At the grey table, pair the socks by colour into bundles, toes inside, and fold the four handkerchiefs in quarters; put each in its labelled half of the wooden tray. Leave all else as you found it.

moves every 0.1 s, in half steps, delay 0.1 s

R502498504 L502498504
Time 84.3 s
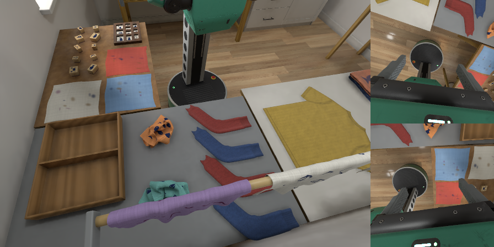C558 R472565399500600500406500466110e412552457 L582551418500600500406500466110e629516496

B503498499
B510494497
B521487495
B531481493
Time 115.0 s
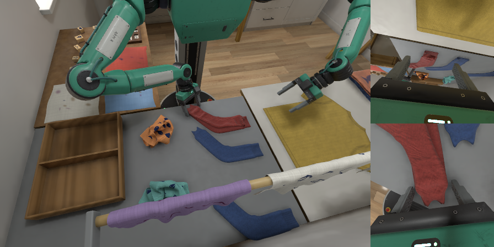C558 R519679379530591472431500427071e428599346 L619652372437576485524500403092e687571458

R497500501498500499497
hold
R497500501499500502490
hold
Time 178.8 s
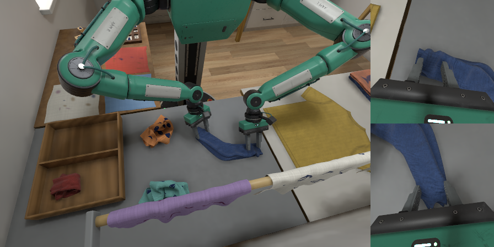C558 R528676344529589463421500438050e432586342 L583674326515577438403500476039e648584386

R501478503 L503474502
hold
L500498500
hold
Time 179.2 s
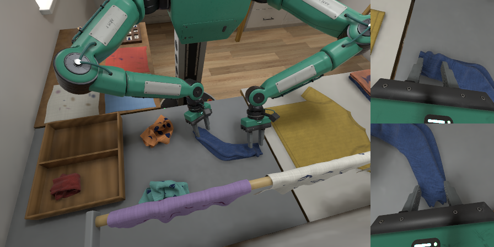C558 R528672344529589463421500439050e431584342 L584670326515577438403500476039e650580387

R499498502500500500507 L502496501500498500508
R499492502e501490498 L509486504508488503500
R498486503498498499506e500488500 L520476506515478506505
R498486503498496499500 L524472507520474506500
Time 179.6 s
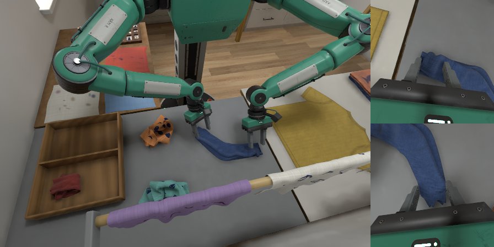C558 R528671344529588463421500438063e431583341 L585668326518580443405500470052e650579387

R498488503498496499506 L523470506522472508506
R498486503498496499500 L523472506520472509500
R498486503498496499505 L523474506520472509505
R498488503 L523476509519472511500
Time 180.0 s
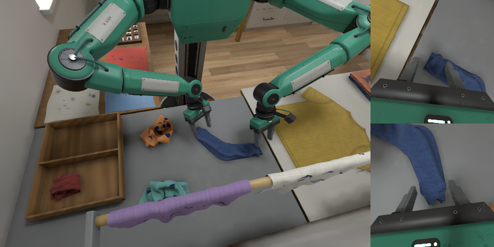C558 R528669344531588463423500436069e430581342 L590663327522588458412499453058e652574388

R498490503498498499504 L524476507518472512505
R498490503498498499500 L524480507518474512500
R499492502498496499503 L524484507517474514503
R499494502 L524486507516474516500
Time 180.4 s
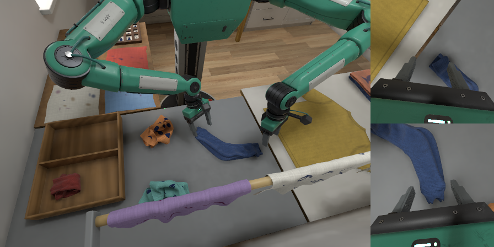C558 R527667344532587463424500435078e428579342 L595658328521595476424500435068e655572390

R499494504500498500500 L524490507516474516503
R499496504498498499500 L524492507516472516500
R499496502498496499504 L526492508515472517504e515502513
R499496502 L524492507512474518500
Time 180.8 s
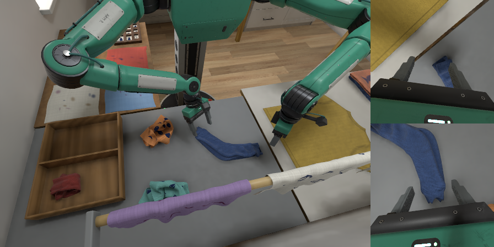C558 R527666345533587463426500433081e427579343 L600656330512599491439500420074e659573394

R498496503498498499500 L526492508512474518503
R499496504498498499500 L526494508511474520500
R499498502498498499503 L525494505510472521500
R499498502500496500500 L526494508510472521500
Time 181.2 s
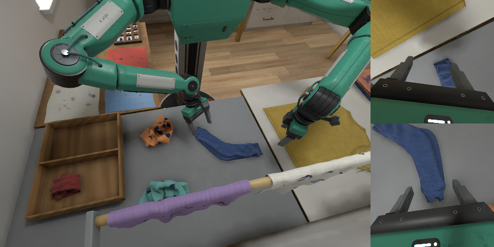C558 R527665345535586463427500431088e426579343 L607654331495600502459500409081e664574400

R499498502500496500500 L524494507508474520505
R499496502 L524496507507474522500
R498496503498498499503 L527494506506474523500
L527494506504474522500
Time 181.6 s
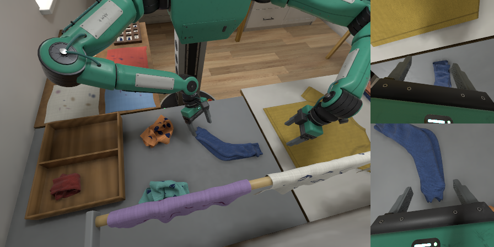C558 R526665345536586464429500430091e425578343 L612654332478597505479500402086e669577407

R501498503498498499500 L526496508504474522504
L526496508501474523500
R499498502501498498500 L526496508501474523500
L524496507500474524500
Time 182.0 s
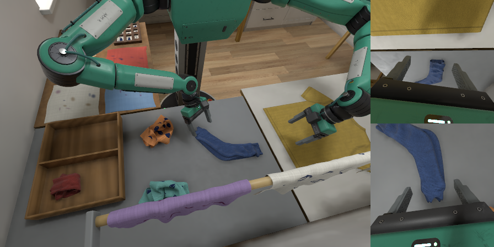C558 R527665345537585464430500429091e425578344 L618653334460592500500500400090e674580416

R497498501498498499500 L525498505499474523500
L527498506497474522500
R498498503500498500500 L524498507497476522503
R498498503500498500500 L514498505497484515500
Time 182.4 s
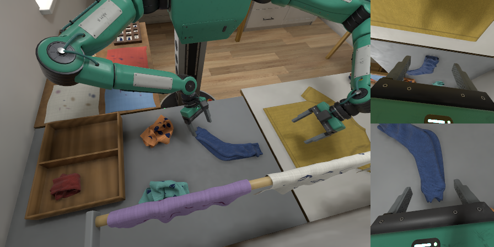C558 R526665345538585464431500428091e424578344 L624653335447584491517500401090e679584426

L503498502
hold
hold
hold
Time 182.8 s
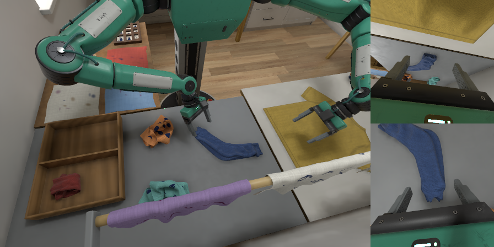C558 R526665345538585464431500427091e423578344 L626653335442581486524500403093e680585430

hold
hold
hold
L496498502
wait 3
R502524501
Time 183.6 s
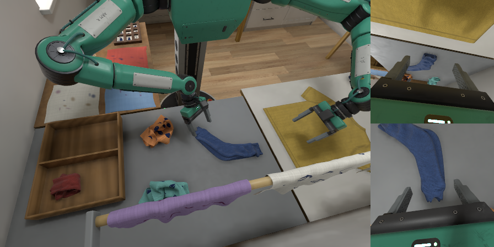C558 R526665345538585464431500427091e423578344 L625653335443581486524500403093e680585430

R504548501
R504550501
R502538501
R499528502 L499496502
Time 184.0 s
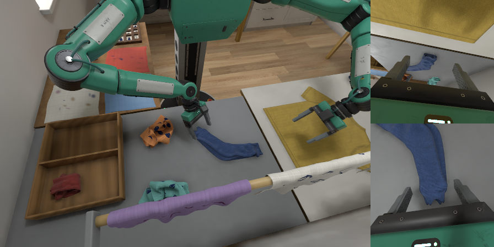C558 R527673345538585464431500427091e425584344 L625653335443581486524500403093e680585430

R499522502e498522503
R499514502e495524507
R496508502e493520507
R497504501e494514505
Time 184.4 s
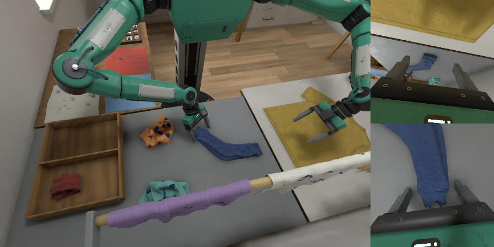C558 R528678345538585464431500427091e425589345 L625652335443581486524500403093e680585430

Re500502500
hold
hold
R499500502499500502490
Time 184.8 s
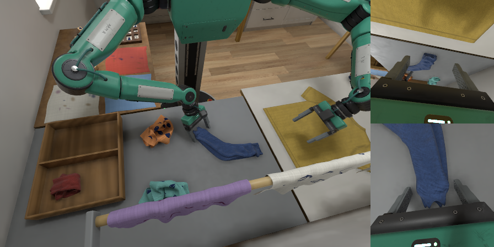C558 R527679345539585464431501427090e424591345 L625652335443581486524500403093e680585430

hold
hold
hold
R498500499500500500488
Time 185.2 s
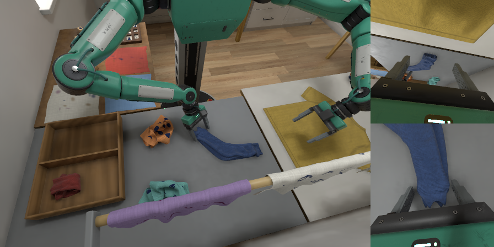C558 R528679345539585464431500427081e425591345 L625653335443581486524500403093e680585430

hold
hold
hold
R497500501499500502490
